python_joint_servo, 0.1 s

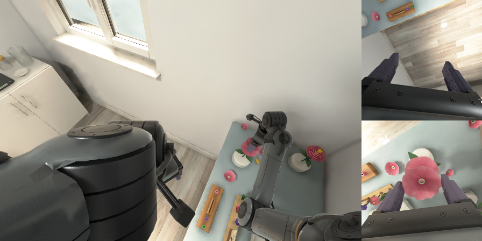R joints 10 -2 57 105 -28 -111 135, 321 -537 1023, -1 0 -100, 25 -97 0, 79. L joints 152 3 -117 119 -37 44 -148, 318 -34 1363, 0 0 -100, 0 100 0, 94. Torso joints 714. Base. Camera 220 -38 1755, 47 -30 -83, -53 -85 0
right.servo_j([0.172, -0.031, 0.997, 1.824, -0.486, -1.935, 2.360])
right.gripper.move(0.079)
left.servo_j([2.651, 0.048, -2.043, 2.069, -0.651, 0.761, -2.585])
left.gripper.move(0.094)
torso.move(0.714)
base.move(0.000, 0.000, 0.000)

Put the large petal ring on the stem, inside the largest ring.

right.servo_j([0.167, -0.031, 0.993, 1.819, -0.485, -1.928, 2.364])
right.gripper.move(0.076)
